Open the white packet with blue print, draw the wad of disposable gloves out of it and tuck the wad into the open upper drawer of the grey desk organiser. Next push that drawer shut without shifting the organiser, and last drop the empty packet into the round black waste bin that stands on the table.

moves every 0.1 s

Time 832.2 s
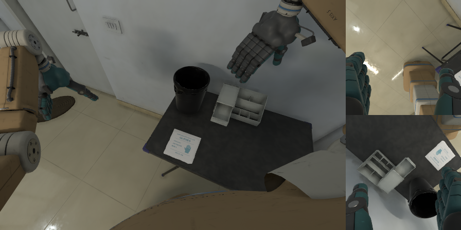C554 R583588377499600500406499465156t500404681i543593684m514593684r486593684l457593684e623554310 L387625360499600500594501535156t500597680i543407683m514407683r486407683l457407683e406581282

R500498497 L500498498
R499498498
R497500497500499501500
R493502496500498503500
R489504495500497505500
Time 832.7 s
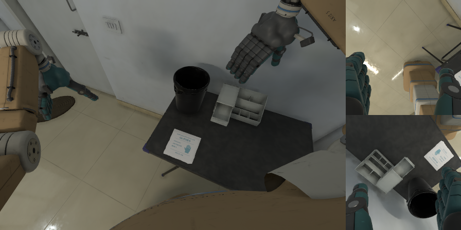C554 R582589377497600500407498464156t500404681i543593684m514593684r486593684l457593684e623554310 L387625360499600500594501535156t500597680i543407683m514407683r486407683l457407683e406581282

R484506495499496507500
R479508494499495509500
R474510492499494512500
R469510490499493514500
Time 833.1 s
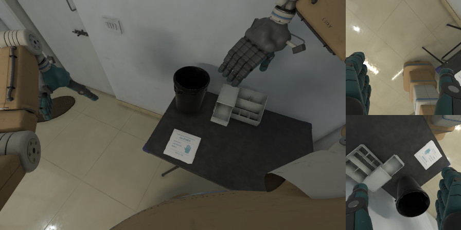C554 R573593375484599498411485457156t500404681i543593684m514593684r486593684l457593684e623557309 L387625360499600500594501535156t500597680i543407683m514407683r486407683l457407683e406581282

R465509488498493516500
R461507486498493519500
R458506484498494521500
R455503482498494523500
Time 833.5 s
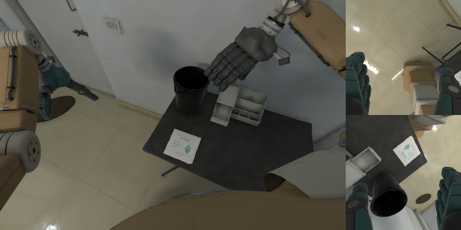C554 R558597371463593493421465450156t500404681i543593684m514593684r486593684l457593684e622563306 L387625361499600500594501535156t500597680i543407683m514407683r486407683l457407683e406581282

R453498481497495526500
R453492481497497528500
R454487481497499529500
R456481483496501530500
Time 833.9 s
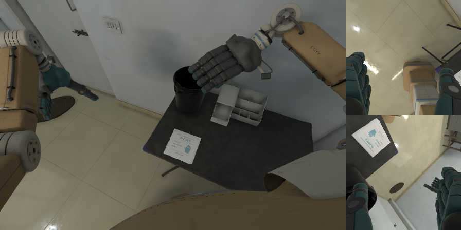C554 R535595363428569486446433448156t500404681i543593684m514593684r486593684l457593684e623570301 L387625361499600500594501535156t500597680i543407683m514407683r486407683l457407683e406581282

R460475486495504532500
R466471490493507533500
R473467496492510533500
R480465503491513533500
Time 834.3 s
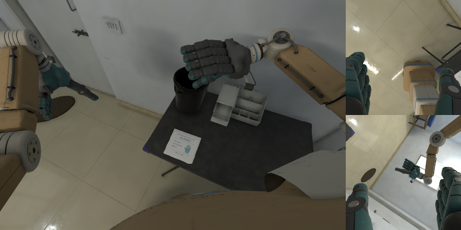C554 R519583360404528490478411459156t500404681i543593684m514593684r486593684l457593684e623578294 L387625361499600500594501535156t500597680i543407683m514407683r486407683l457407683e406581283

R490466511489517532500
R500469520487521531500
R510475528485523529500
R519484534483526527500
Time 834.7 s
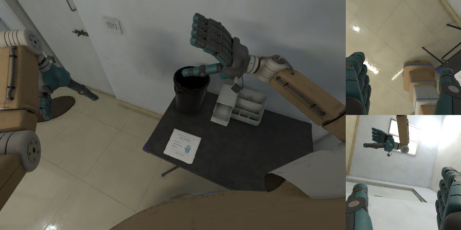C554 R518572367401489513507403475156t500404681i543593684m514593684r486593684l457593684e622586284 L387625361499600500594501535156t500597680i543407683m514407683r486407683l457407683e406581283

R524496538481527523500
R526506538480526519500
R526514535479525516500
R523520530479524512500
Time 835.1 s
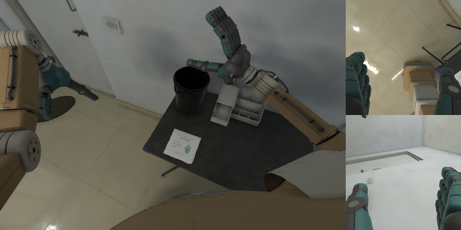C554 R530573387424471558534406498156t500404681i543593684m514593684r486593684l457593684e619594274 L387625361499600500594501535156t500597680i543407683m514407683r486407683l457407683e406581283

R519523525480522508500
R514523521481520506500
R509523516481518505500
R505521511482516503500
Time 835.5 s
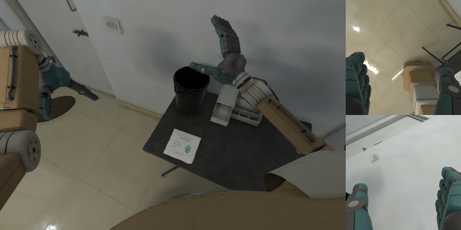C554 R536584397447485584545412513156t500404681i543593684m514593684r486593684l457593684e611602269 L387625361499600500594501535156t500597680i543407683m514407683r486407683l457407683e406581283

R504520506483514502500
R501519502483512501500
R498519498482511500500
R496520494482509500500
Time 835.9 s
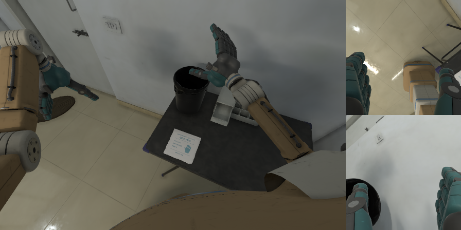C554 R537594399465508593551418526156t500404681i543593684m514593684r486593684l457593684e603609269 L387625361499600500594501535156t500597680i543407683m514407683r486407683l457407683e406581283

R495520490483507500500
R493520487483506500500
R492519483482505500500
R491518480482504499500
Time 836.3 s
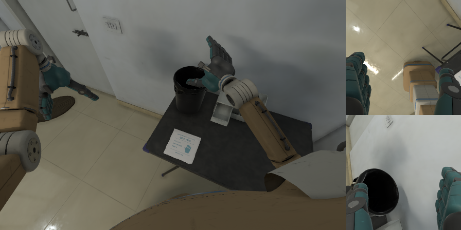C554 R535604394474532591555427541156t500404681i543593684m514593684r486593684l457593684e594614268 L387625361499600500594501535156t500597680i543407683m514407683r486407683l457407683e407581283

R491517478483503499500
R490516476484502499500
R490514474484501499500
R490512473485500499500
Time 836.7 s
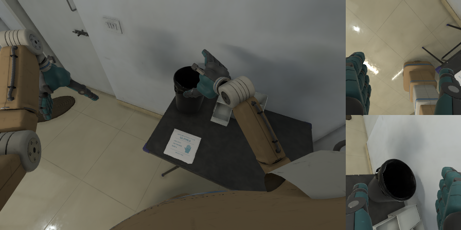C554 R531612384478553582556438556156t500404681i543593684m514593684r486593684l457593684e585618268 L387625361499600500594501535156t500597680i543407683m514407683r486407683l457407683e407581283

R490511472485500498500
R491510473486499498500
R491508473487499499500
R493506474488499499500
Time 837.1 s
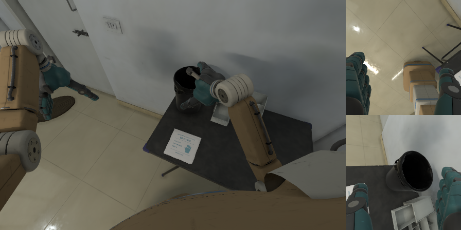C554 R527618372478569569554450567156t500404681i543593684m514593684r486593684l457593684e576620268 L387625361499600500594501535156t500597680i543407683m514407683r486407683l457407683e407581283

R493504475489498499500
R494504477490498499500
R495503479491498499500
R496502481492498499500
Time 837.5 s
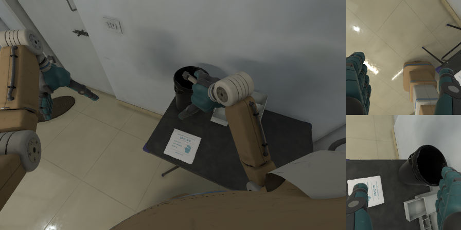C554 R524620361478579558552459575156t500404681i543593684m514593684r486593684l457593684e571621269 L387625361499600500594501535156t500597680i543407683m514407683r486407683l457407683e407581283

R496501483493498499500
R497500485494498499500
R498500487495499499500
R498500490496499499500
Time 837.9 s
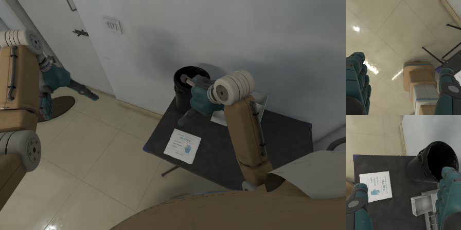C554 R523621355477584550549466580156t500404681i543593684m514593684r486593684l457593684e568622269 L387625361499600500594501535156t500597680i543407683m514407683r486407683l457407683e407581283

R499499494
R500499497
R500499498499500500500
hold
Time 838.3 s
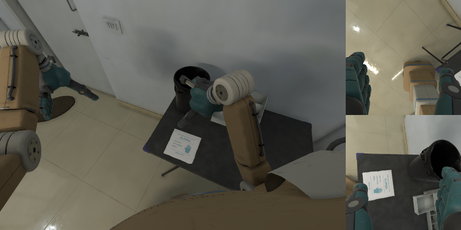C554 R522621353478585548549467581156t500404681i543593684m514593684r486593684l457593684e567622269 L387625361499600500594501535156t500597680i543407683m514407683r486407683l457407683e407581283

hold
hold
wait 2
R501497498
hold
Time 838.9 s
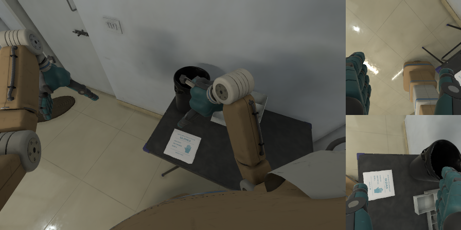C554 R522621353478585548549468581156t500404681i543593684m514593684r486593684l457593684e567622270 L387625361499600500594501535156t500597680i543407683m514407683r486407683l457407683e407581283

hold
hold
R500500498 L500500498
R500505498e498506502 L500505498e500502503
R500513499e499514504 L501513498e500510504
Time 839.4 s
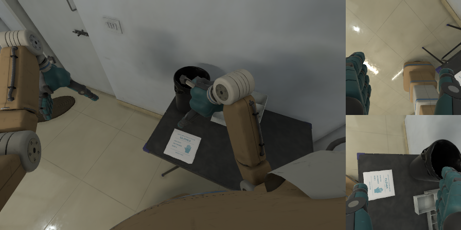C554 R522621353477585548549467581156t500404681i543593684m514593684r486593684l457593684e567622269 L387626361499600500594501535156t500597680i543407683m514407683r486407683l457407683e407581283

R500520499e499520502 L501520498e501516503
R500524499e497522498 L501524499e501518503
R500523499e498521499 L500523499e501518503
R500519499e499520503 L500519498e500517503
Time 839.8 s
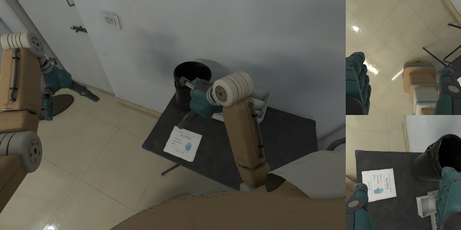C554 R522622353477585548549468581156t500404681i543593684m514593684r486593684l457593684e567622268 L387628361499600500594501535156t500597680i543407683m514407683r486407683l457407683e407581283

R500517498e500520505 L500516498e500516503
R500512498e501519511 L501512498e499515504
hold
R501499500 L500498499
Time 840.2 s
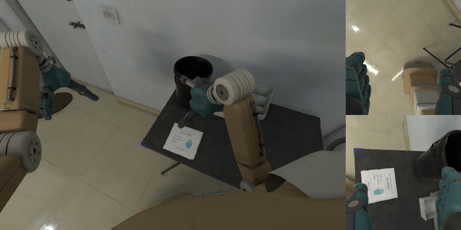C554 R522620353477585548549468581156t500404681i543593684m514593684r486593684l457593684e567622270 L387626360499600500593501535156t500597680i543407683m514407683r486407683l457407683e407581283

hold
hold
hold
R500504498499500499500t500503500i500497500m500497500r500497500l500497500 L506505493501507497500t500496500i500504500m500504500r500504500l500504500
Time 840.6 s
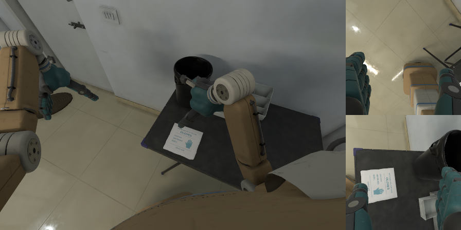C554 R523621353478585548549467581156t500404681i543593684m514593684r486593684l457593684e568622270 L387626361499600500594501535156t500597680i543407683m514407683r486407683l457407683e407581283

R500509498497499498500t500509500i500491500m500491500r500491500l500491500 L510511487502514495500t500491500i500509500m500509500r500509500l500509500
R500512498496499498500t500511500i500488500m500488500r500488500l500488500 L511515484502517494500t500488500i500512500m500512500r500512500l500512500
R499511498496500498500t500510500i500489500m500489500r500489500l500489500 L511514485502517493500t500489500i500511500m500511500r500511500l500511500
R500511498496500498500t500510499i500489500m500489500r500489500l500489500 L512514486502517493500t500490500i500511500m500511500r500511500l500511500
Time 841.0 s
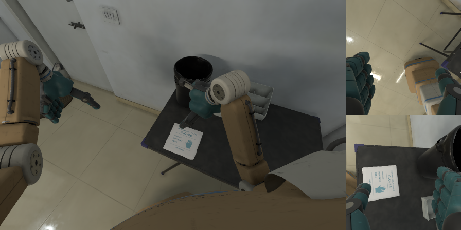C554 R522626353480588543547471583142t500414681i543581684m514581684r486581684l457581684e565622269 L392631355508600502599492513142t500586681i543419684m514419684r486419684l457419684e406588277

R500511498496499498500t500510499i500489500m500489500r500489500l500489500 L511514486502517493500t500490500i500511500m500511500r500511500l500511500
R501511498497499498500t500510499i500489499m500489499r500489499l500489499 L512514486502517493500t500490500i500511500m500511500r500511500l500511500
R500511498497500498500t500510499i500489499m500489499r500489499l500489499 L512514486502516493500t500491499i500511500m500511500r500511500l500511500
R500511498496500498500t500511500i500489500m500489500r500489500l500489500 L513514486503516493500t500491499i500511500m500511500r500511500l500511500
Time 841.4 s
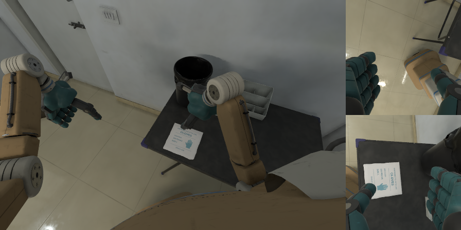C554 R522631352482591538546474585117t500425681i543568683m514568683r486568683l457568683e563622269 L397638350518598502597482487118t500575681i543431684m514431684r486431684l457431684e406593271

R500511498496499498500t500511500i500488500m500488500r500488500l500488500 L514514487504516493500t500491499i500511500m500511500r500511500l500511500
R500510498496499498500t500512500i500487500m500487500r500487500l500487500 L514514488504516493500t500490500i500511500m500511500r500511500l500511500
R500511498496500498500t500511500i500488500m500488500r500488500l500488500 L515514488504515493500t500489500i500511500m500511500r500511500l500511500
R500511499497500497500t500511500i500488500m500488500r500488500l500488500 L515514488505515493500t500489500i500511500m500511500r500511500l500511500
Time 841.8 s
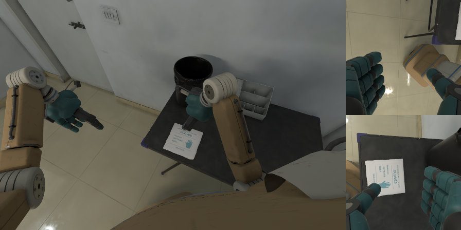C554 R522636352484594532544478587092t500436681i543554683m514554683r486554683l457554683e562622269 L403645345529596502589474462095t500565681i543444684m514444684r486444684l457444684e406598266

R501510499497499497500t500511500i500488500m500488500r500488500l500488500 L515513488506515493500t500489500i500512500m500512500r500512500l500512500
R501509498496499498500t500511500i500488500m500488500r500488500l500488500 L515513488506515493500t500489500i500512500m500512500r500512500l500512500
R500510498496499499500t500511500i500488500m500488500r500488500l500488500 L516513488506515493500t500489500i500512500m500512500r500512500l500512500
R500510499497500499500t500512500i500488500m500488500r500488500l500488500 L516513488507515493500t500489500i500513500m500513500r500513500l500513500
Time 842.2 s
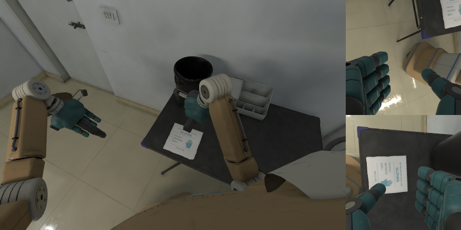C554 R523642351487596526542482589067t500447681i543540684m514540684r486540684l457540684e560622270 L410651341539592502575470441070t500554681i543458684m514458684r486458684l457458684e408603260

R500510499497500498500t500512500i500488500m500488500r500488500l500488500 L516513488508514493500t500488500i500513500m500513500r500513500l500513500
R500510498496499498500t500512500i500488500m500488500r500488500l500488500 L516511488509514493500t500488500i500512500m500512500r500512500l500512500
R500510498496499499500t500512500i500488500m500488500r500488500l500488500 L516511488509514493500t500488500i500506500m500506500r500506500l500506500
R501510499496500499500t500513500i500494500m500494500r500494500l500494500 L516511488509514493500t500488500i500504500m500504500r500504500l500504500
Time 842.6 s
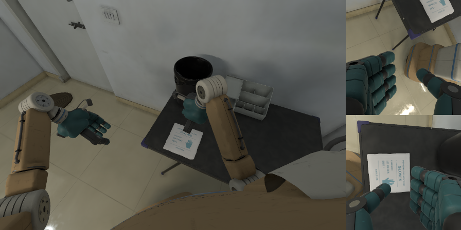C554 R522646351489597521541485590044t500458681i543527684m514527684r486527684l457527684e559622271 L416657336547588504559472424047t500544681i543471684m514471684r486471684l457471684e410607254

R501509499496500499500t500513500i500495500m500495500r500495500l500495500 L516511488509513493500t500487500
R500509499495499499500t500513500i500496500m500496500r500496500l500496500 L516511488510513493500t500494498i500504499m500504499r500504499l500504499
R500510499495499499500t500503499i500498500m500498500r500498500l500498500 L517510488511512493500t500498500i500501500m500501500r500501500l500501500
R500510500496500499500t500510496i500494498m500494498r500494498l500494498 L517509488511512493500t500498499
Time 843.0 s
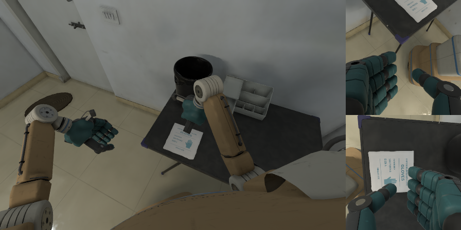C554 R522651351490599513540492591023t500471681i543520684m514520684r486520684l457520684e559622274 L424662331558581506537480409032t500533680i543475684m514475684r486475684l457475684e412611248

R501510499496500499500t500505500i500499500m500499500r500499500l500499500 L517509488512512493500t500491498i500503499m500503499r500503499l500503499
R501510499495499499500 L517509489512511493500t500498500i500499500m500499500r500499500l500499500
R500509500495499499500t500502501 L516509489512510493500t500498500i500500499m500500499r500500499l500500499
R500509501495500500500t500504499i500498500m500498500r500498500l500498500 L516508489513510494500t500500501i500498500m500498500r500498500l500498500
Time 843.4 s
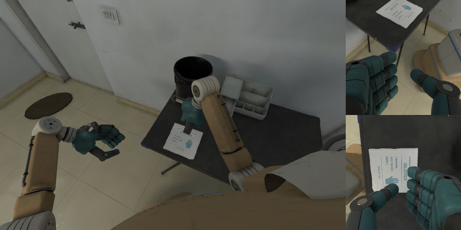C554 R522656351492600506540498592017t500476680i543519683m514519683r486519683l457519683e559621277 L431667327568573509519495402029t500530680i543475683m514475683r486475683l457475683e414614243

R500510500495500500500t500512495i500495498m500495498r500495498l500495498 L516508489514510494500
R501511499495499499500t500501500i500501500m500501500r500501500l500501500 L517507489514509494500
R500511499495499499500 L516507489515508494500
R500510500495500500500i500503501m500503501r500503501l500503501 L516507490515508495500
